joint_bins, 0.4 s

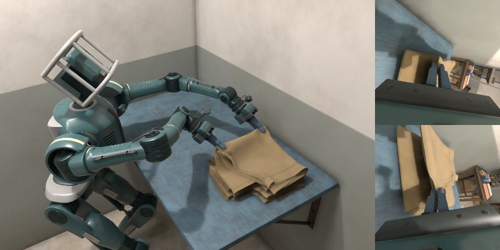R joints 105 4 -105 93 -129 91 41, 561 8 128, 79 -23 -57, 39 -53 75, 5. L joints 91 29 -89 64 82 -41 -97, 731 133 125, 69 -37 -62, 39 -54 75, 6. Torso joints 262. Base. Camera 545 -1006 917, -10 83 -56, 100 8 -5

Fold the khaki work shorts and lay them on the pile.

123 106 108 123 111 144 138 0 108 147 133 149 116 167 139 0 128 128 128 128
